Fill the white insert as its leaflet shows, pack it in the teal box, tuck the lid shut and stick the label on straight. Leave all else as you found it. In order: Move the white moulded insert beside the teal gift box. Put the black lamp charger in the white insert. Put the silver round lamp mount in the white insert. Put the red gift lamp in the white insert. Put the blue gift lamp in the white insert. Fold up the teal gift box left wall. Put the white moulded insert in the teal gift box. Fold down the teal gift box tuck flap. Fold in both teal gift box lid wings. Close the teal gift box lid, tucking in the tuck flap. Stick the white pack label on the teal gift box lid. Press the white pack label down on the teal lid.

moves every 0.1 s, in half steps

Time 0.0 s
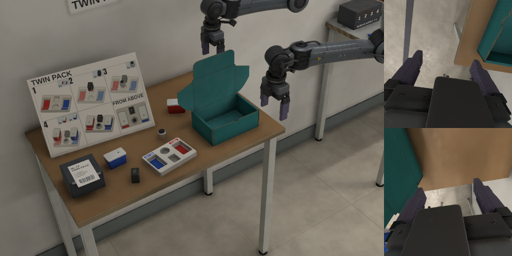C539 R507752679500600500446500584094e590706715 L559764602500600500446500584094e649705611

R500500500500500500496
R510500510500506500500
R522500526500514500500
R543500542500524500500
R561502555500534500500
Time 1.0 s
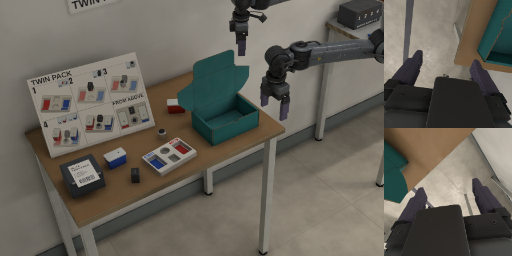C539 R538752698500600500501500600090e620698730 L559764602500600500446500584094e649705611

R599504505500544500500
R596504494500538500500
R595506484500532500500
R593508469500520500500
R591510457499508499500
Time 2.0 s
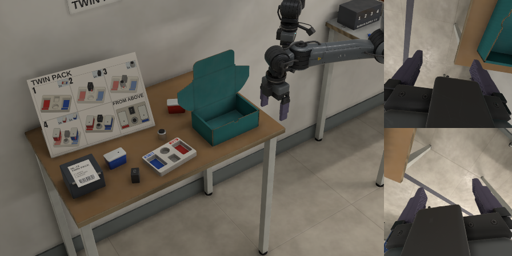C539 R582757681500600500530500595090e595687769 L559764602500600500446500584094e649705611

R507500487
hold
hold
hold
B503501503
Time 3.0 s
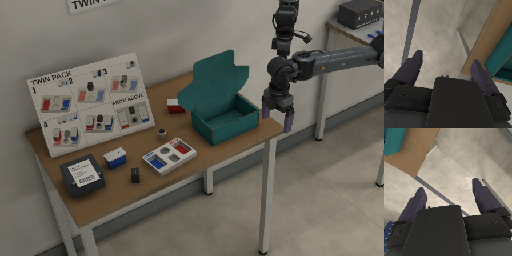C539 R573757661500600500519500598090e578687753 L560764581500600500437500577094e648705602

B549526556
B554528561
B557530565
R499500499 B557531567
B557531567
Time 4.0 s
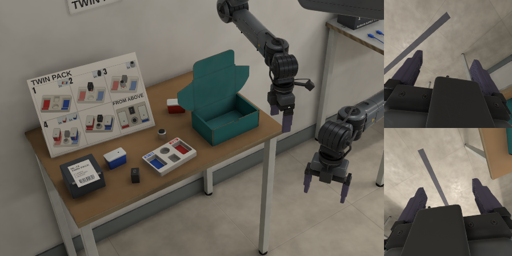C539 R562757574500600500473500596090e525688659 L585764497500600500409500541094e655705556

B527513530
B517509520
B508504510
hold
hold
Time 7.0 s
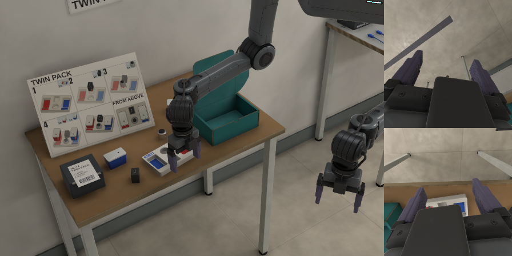C539 R479779555500600500425500434090e543705607 L591764489500600500407500536094e658705549

R449520582
R452518585
R454516588
R461514587
R466514580
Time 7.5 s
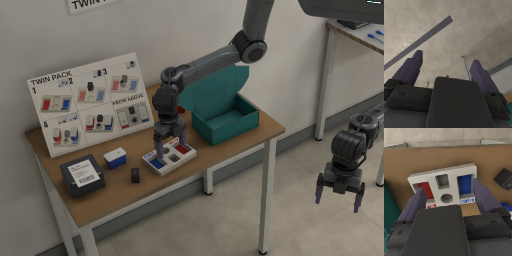C539 R467783578500600500425500434090e537703615 L591764489500600500407500536094e658705549

R475510560
R484506541
R492502521
R498502507
hold
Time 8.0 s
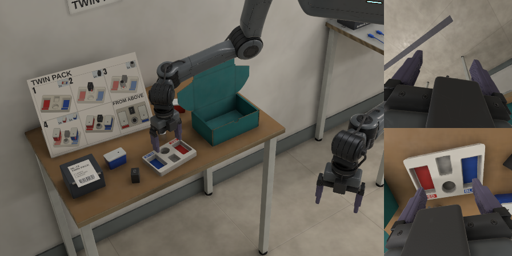C539 R463785586500600500425500434090e534702620 L591764489500600500407500536094e658705549

hold
R500514500
R499532499
R497544500
R499550499
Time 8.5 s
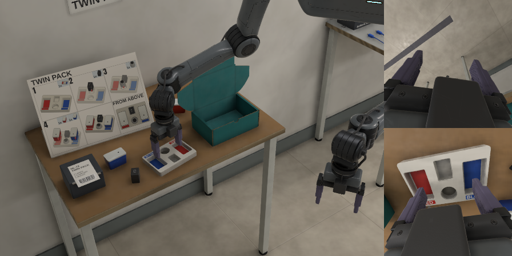C539 R463793586500600500425500434090e532701621 L591764489500600500407500536094e658705549

R499548499
R500540500
R499532499
R500526497
R501514499
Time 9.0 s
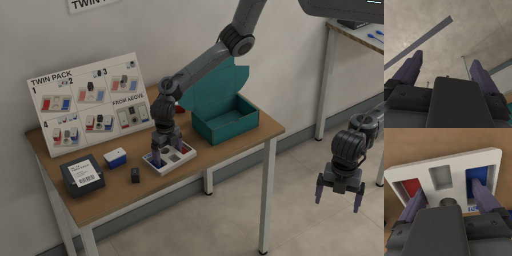C539 R463801586500600500425500434089e527700621 L590764489500600500407500536094e658705549

R503512500500500500495
hold
hold
hold
hold
R503514500500500500495
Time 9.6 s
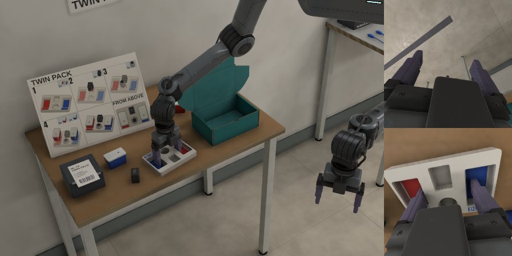C539 R463801586500600500425500434084e527700621 L590764489500600500407500536094e658705549

hold
R503514500500500500495
hold
hold
R503514500500500500495
hold
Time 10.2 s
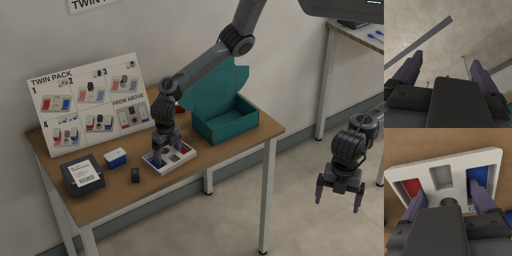C539 R463801586500600500425500434078e528700622 L591764489500600500407500536094e658705549

R500514497500500500495
hold
hold
hold
R500512497500498500505
hold
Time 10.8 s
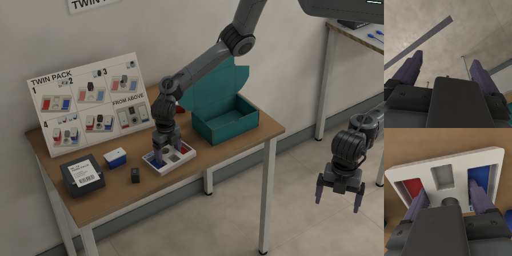C539 R463801586500600500425500434075e528700622 L591764489500600500407500536094e658705549

R499514496500500500505
R499512496500500500505
hold
hold
R499514496500500500505
hold
hold
hold
R499512496500500500505
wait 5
R499494496
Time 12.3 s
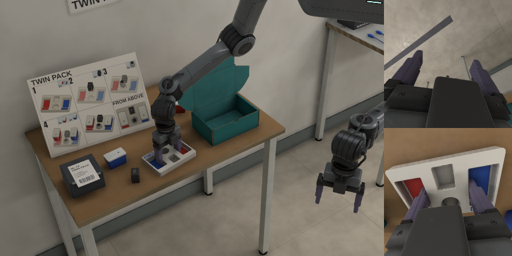C539 R463801586500600500425500434074e528700622 L591764489500600500407500536094e658705549

R497474497
R491452508500500500505
R484442521
R474434536e504502496
R464424546e497502489
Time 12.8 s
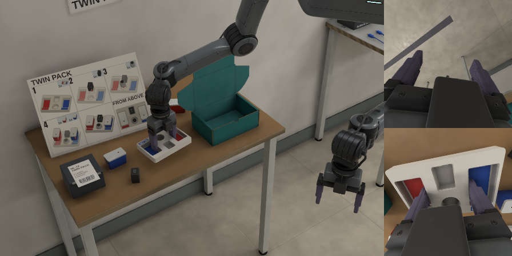C539 R458785592500600500425500434073e530700623 L591764489500600500407500536094e658705549

R462420553e485500484
R462422556e474500475
R468434550e473504460
R471446542e482512426
R475450538e482512398
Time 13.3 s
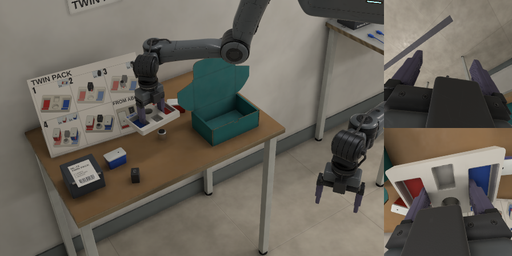C539 R449767605499600499425499434073e525701612 L591764489500600500407500536094e658705549

R478444546e473502391
R476432562e464492407
R479430570e462486437
R481430576e465486470
R487434582501498499500e470488495
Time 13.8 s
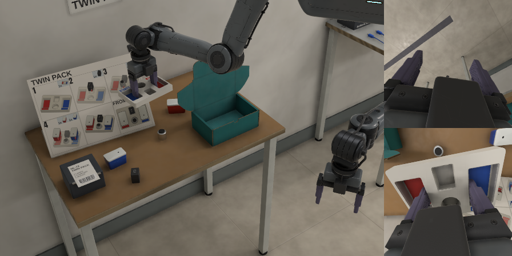C539 R443748623500600499425500434073e516699591 L591764489500600500407500536094e658705549

R491438586501494499500e474490514
R500448592501490501500e480494525
R509458596501484501500e482494534
R523476597500480500500e489496538
R535492594500478500500
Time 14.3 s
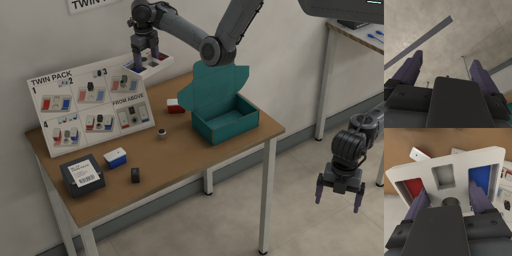C539 R446737650500600499435499424073e510697598 L591764489500600500407500536094e658705549

R549514589501476499500
R556530579501476499500
R564544566501478501500
R568554559501480501500
R571562548500482500500
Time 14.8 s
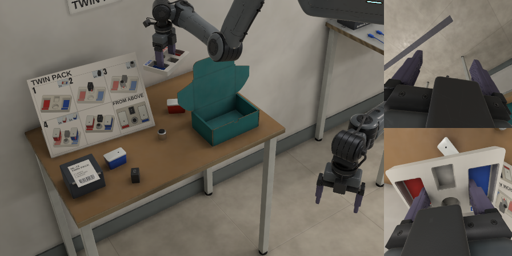C539 R463748669500600500453500412073e516699608 L591764489500600500407500536094e658705549

R570566541500484500500
R570572533500486500500
R569574528500486500500
R567574524500486500500
R568576518501488501500e595494559
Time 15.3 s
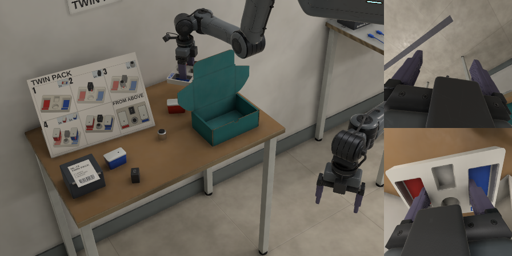C539 R482769678501600500466500406073e536702620 L591764489500600500407500536094e658705549

R568578513501490501500e596486560
R568578513499490501500e587478556
R565578510499490501500e570476547
R561576505500490500500e556474544
R547566502501492501500e537478536
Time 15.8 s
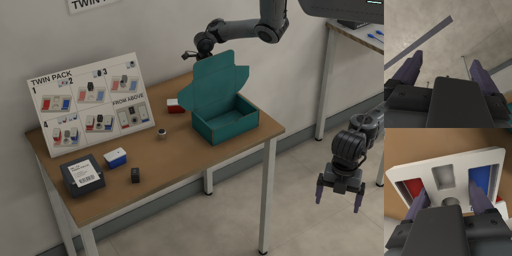C539 R500791681501600500475500403073e558696636 L591764489500600500407500536094e658705549

R531550503501494501500e518482527
R517538500e502486523
R507530499e494490520
R503528500e488492520
R500526500499500501516
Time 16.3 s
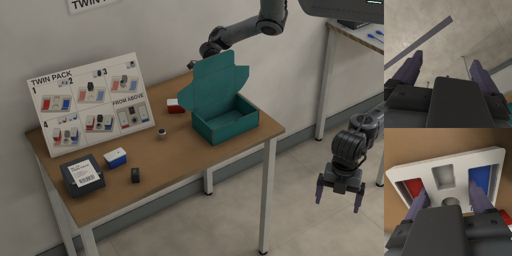C539 R504801681500600500477500403074e558692642 L591764489500600500407500536094e658705549

R500516500
R500514500500500500500
hold
hold
hold
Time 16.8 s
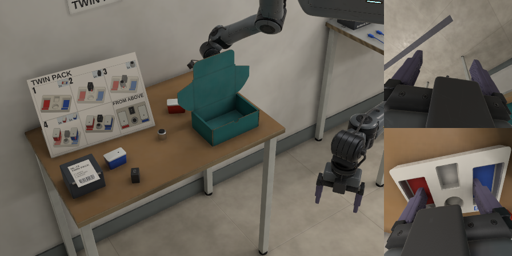C539 R504801683500600500477500403089e558692643 L591764489500600500407500536094e658705549

hold
hold
R496492487
R496468487
R497442497
R494430500500502500469e526498495
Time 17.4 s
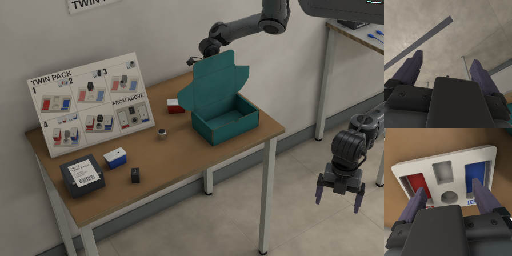C539 R503794681500600500477500403089e562691643 L591764489500600500407500536094e658705549

R472434485500510500500e503506489
R447446468500516500500e479514484
R429456455500522500500e459520478
R423462449499526499500e447524471
R422468442499526499500e443524466
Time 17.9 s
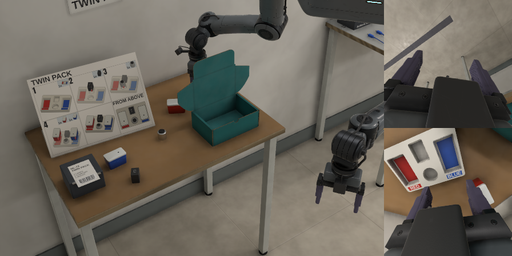C539 R489779671500600500461500408061e556696637 L591764489500600500407500536094e658705549

R425474436500526500500e443522461
R429476432500526500500e444522454
R431480428500524500500e443520446
R432482426500524500500e446522430
R437484422500526500500e453518428
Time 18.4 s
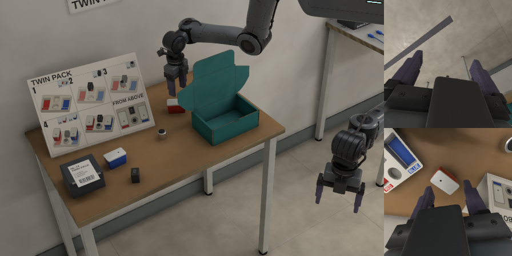C539 R469772652500600500440500420058e541702623 L591764489500600500407500536094e658705549

R441488418500526500500e464510443
R442490420501524499500e471504456
R444492415500524500500
R447494413500524500500
R452498413500524500500
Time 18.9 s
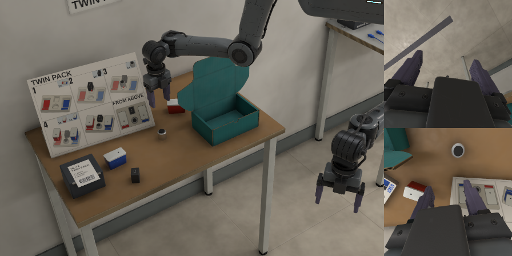C539 R453770629500600500422500437058e532703610 L591764489500600500407500536094e658705549

R455498410500524500500
R458502407500524500500
R460504406500524500500
R465506406500524500500
R468508403499526501500
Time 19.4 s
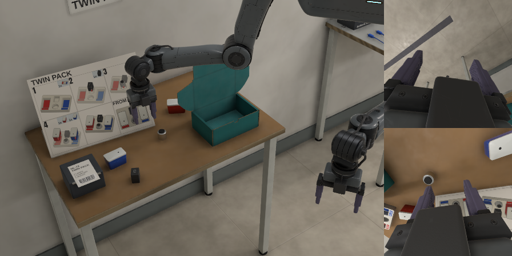C539 R442771603501600500409501458058e526703605 L591764489500600500407500536094e658705549

R472510402500526503500
R477512403501524501500
R481514402500526500500
R485516401499526501500
R494520404499526501500
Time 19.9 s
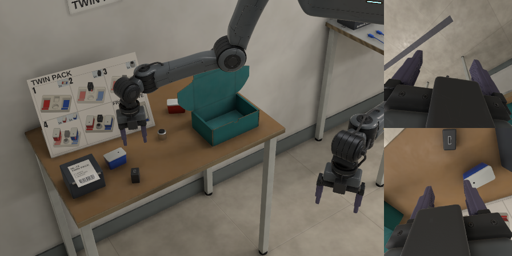C539 R436774575500600500402500482058e519701598 L590764489500600500407500536094e658705549

R498520414500524500500
R500516434500518500500
R501510455499514501500
R502506479
hold
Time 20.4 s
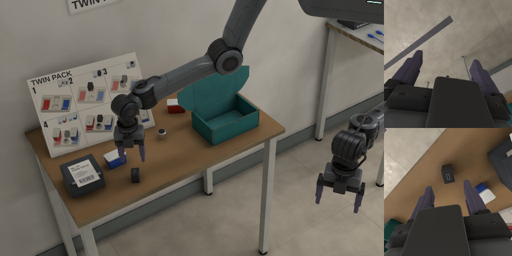C539 R436778559500600500400500498058e516699592 L591764489500600500407500536094e658705549

hold
hold
R500514497500496500500
R499532496500494500500
R499544499500496500500
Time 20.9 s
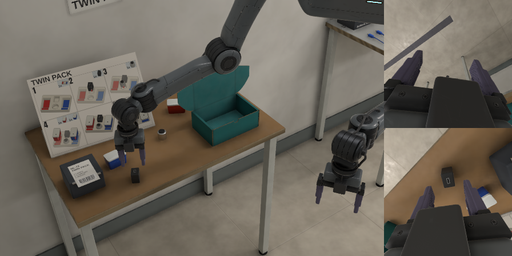C539 R435783559500600500400500495058e514699592 L591764489500600500407500536094e658705549

R500550500
R500548500500498500500
R500542500
R500532500
R501524499
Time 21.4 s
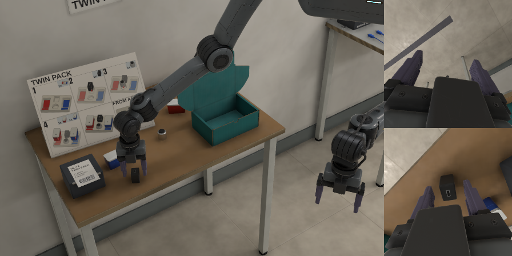C539 R436794559500600500400500494058e508695590 L591764489500600500407500536094e658705549

R500514500
hold
hold
R500500500500500500460
R501500499500500500460
R500500500500500500460
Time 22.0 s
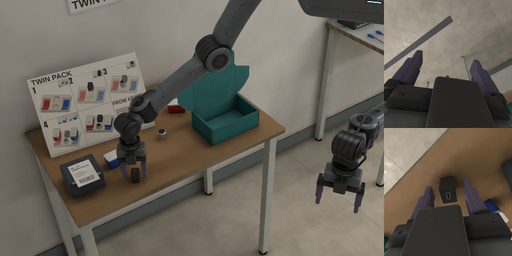C539 R436796558500600500400500494058e506695590 L591764489500600500407500536094e658705549

hold
R500500500500500500460
R500500500500500500463
hold
R500500500
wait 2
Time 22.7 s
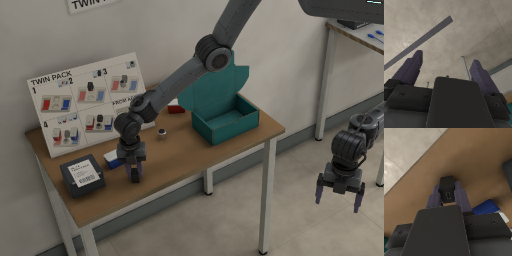C539 R436796559500600500400500494027e506695590 L591764489500600500407500536094e658705549

R500478500
R500456500
R500440506499502501500
R503432514500504503500
R506436541500512511500e565528527
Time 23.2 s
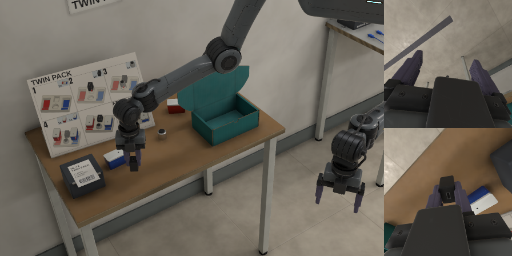C539 R435781561497600500400497497027e514699594 L591764489500600500407500536094e658705549

R509446567498522518500
R512454585497526523500
R509456591495528524500
R509456594494528525500
R511456592494528525500
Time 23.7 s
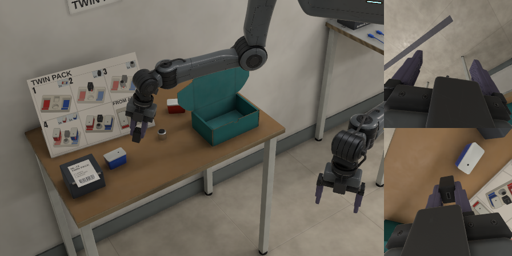C539 R439768585475597499406476522027e537705606 L591764489500600500407500536094e658705549

R511456592491528525500
R511456592491528525500
R511456592490528524500
R511454592487526524500
R511454589487526518500
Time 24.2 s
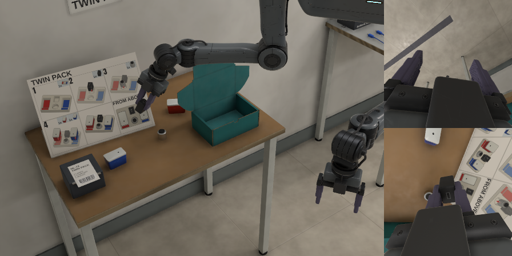C539 R442755610453588498422460549027e555705606 L591764489500600500407500536094e658705549

R512456591488526511500
R515458591487526504500e471504444
R518460591486524500500
R521462591486524500500
R524464594487526498500
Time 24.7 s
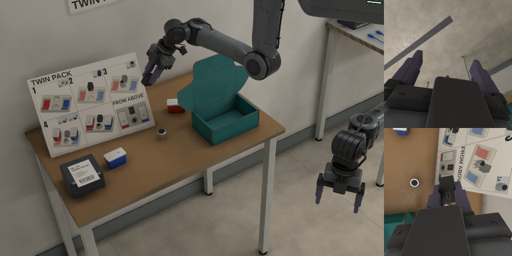C539 R447743636449586499439465571027e546705591 L591764489500600500407500536094e658705549

R525468595486526497500e362480466
R526472591486524497500e330458464
R524480571487520498500e349448476
R519488554490516498500e398454489
R519488551493514498500e441468487
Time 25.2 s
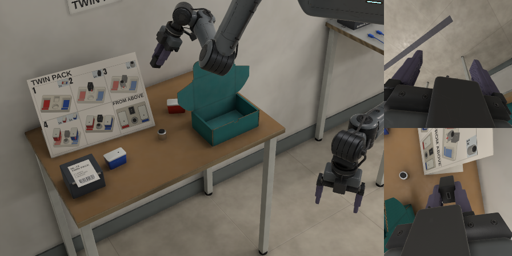C539 R454738657450586498454475585027e509695583 L591764489500600500407500536094e658705549

R522490551493514498500e469480488
R531494559490518498500e489492497
R541500566489522497500e500502511
R555518558489526491500e524518522
R571540545486530483500e552534525
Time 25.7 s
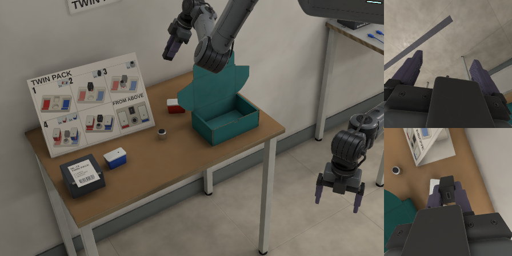C539 R466740672453588499472487595027e505693585 L590764489500600500407500536094e658705549

R581558530488530476500
R582564519491528473500
R582568513492526474500
R580570512492528474500
R580568509492528474500
